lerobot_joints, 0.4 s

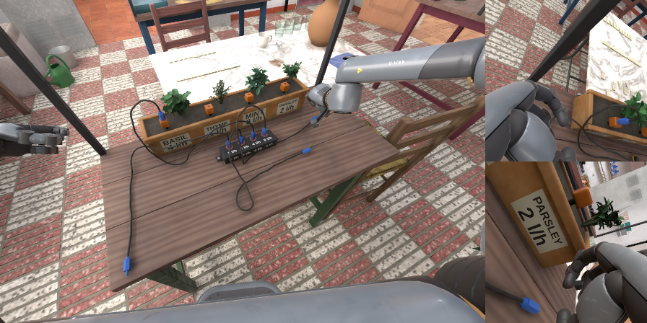R joints 98 71 -118 88 -140 29 -127, 690 -344 859, 32 -42 -85, 92 34 18, 13, tips 17 25 108, 26 67 109, 6 44 75, -13 40 66. L joints 107 130 -128 112 -38 43 -142, 467 350 1006, 17 -91 -38, -71 -38 60, 13, tips 17 -26 108, 26 -67 108, 6 -44 75, -13 -40 66. Torso joints 584. Base. Camera 124 -7 1330, 59 -6 -80, -10 -100 0
{"right_j1.pos": 97.5, "right_j2.pos": 70.5, "right_j3.pos": -117.9, "right_j4.pos": 87.9, "right_j5.pos": -139.6, "right_j6.pos": 29.1, "right_j7.pos": -126.8, "right_grip.pos": 14, "right_thumb_x.pos": 17.2, "right_thumb_y.pos": 25.3, "right_thumb_z.pos": 107.5, "right_index_x.pos": 25.8, "right_index_y.pos": 66.8, "right_index_z.pos": 108.7, "right_middle_x.pos": 5.6, "right_middle_y.pos": 43.8, "right_middle_z.pos": 74.8, "right_ring_x.pos": -13.1, "right_ring_y.pos": 40.3, "right_ring_z.pos": 66.3, "left_j1.pos": 106.7, "left_j2.pos": 129.6, "left_j3.pos": -127.9, "left_j4.pos": 112.2, "left_j5.pos": -38.0, "left_j6.pos": 43.2, "left_j7.pos": -142.1, "left_grip.pos": 14, "left_thumb_x.pos": 17.3, "left_thumb_y.pos": -25.6, "left_thumb_z.pos": 107.9, "left_index_x.pos": 25.8, "left_index_y.pos": -67.3, "left_index_z.pos": 108.5, "left_middle_x.pos": 5.6, "left_middle_y.pos": -43.8, "left_middle_z.pos": 75.0, "left_ring_x.pos": -13.1, "left_ring_y.pos": -39.8, "left_ring_z.pos": 66.3, "t1.pos": 584.3, "forward.pos": 0.0, "left.pos": 0.0, "turn_left.pos": 0.0}

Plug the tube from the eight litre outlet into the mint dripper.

{"right_j1.pos": 96.4, "right_j2.pos": 69.6, "right_j3.pos": -118.1, "right_j4.pos": 86.9, "right_j5.pos": -142.2, "right_j6.pos": 28.1, "right_j7.pos": -127.3, "right_grip.pos": 14, "right_thumb_x.pos": 17.1, "right_thumb_y.pos": 25.4, "right_thumb_z.pos": 107.5, "right_index_x.pos": 26.0, "right_index_y.pos": 67.3, "right_index_z.pos": 108.9, "right_middle_x.pos": 5.6, "right_middle_y.pos": 43.7, "right_middle_z.pos": 74.4, "right_ring_x.pos": -13.3, "right_ring_y.pos": 40.4, "right_ring_z.pos": 66.2, "left_j1.pos": 106.7, "left_j2.pos": 129.6, "left_j3.pos": -128.0, "left_j4.pos": 112.2, "left_j5.pos": -38.0, "left_j6.pos": 43.2, "left_j7.pos": -142.1, "left_grip.pos": 14, "left_thumb_x.pos": 17.3, "left_thumb_y.pos": -25.6, "left_thumb_z.pos": 107.8, "left_index_x.pos": 26.3, "left_index_y.pos": -68.0, "left_index_z.pos": 108.5, "left_middle_x.pos": 5.6, "left_middle_y.pos": -43.7, "left_middle_z.pos": 75.2, "left_ring_x.pos": -13.3, "left_ring_y.pos": -39.7, "left_ring_z.pos": 66.3, "t1.pos": 584.3, "forward.pos": -0.1, "left.pos": 0.0, "turn_left.pos": 0.0}
